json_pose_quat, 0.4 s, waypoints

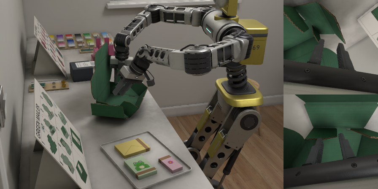R 492 -137 79, 6 0 -100, -100 6 -6, 35. L 510 154 152, 55 -13 -83, 70 61 37, 30. Base. Camera 553 1552 792, -9 -90 -42, -100 9 1
{"right": {"position": [0.492, -0.137, 0.079], "rotation": [0.020, -0.686, 0.727, -0.019], "gripper": 0.035}, "left": {"position": [0.510, 0.154, 0.152], "rotation": [0.287, 0.434, 0.851, 0.070], "gripper": 0.030}, "base": [0.000, 0.000, 0.000]}

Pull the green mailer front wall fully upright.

{"right": {"position": [0.493, -0.138, 0.073], "rotation": [0.016, -0.687, 0.727, -0.015], "gripper": 0.036}, "left": {"position": [0.466, 0.120, 0.143], "rotation": [0.286, 0.546, 0.779, 0.112]}}
